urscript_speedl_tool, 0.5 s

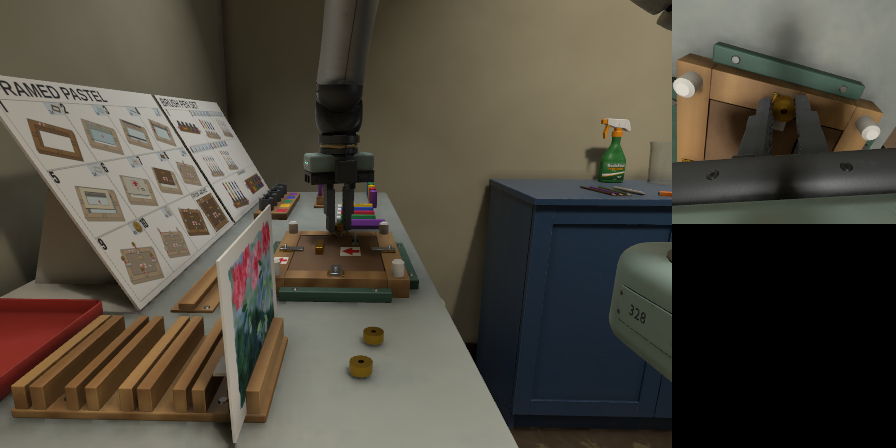R 5 176 733, 0 100 0, 94 0 33, 19. Base. Camera 219, 0 23 97, 100 0 0

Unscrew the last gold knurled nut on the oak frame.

speedl(in_tool([0.000, 0.000, 0.000, 0.00, 0.00, -0.84]), a=5)
rq_move(254)
set_base([0.000, 0.000, 0.000])
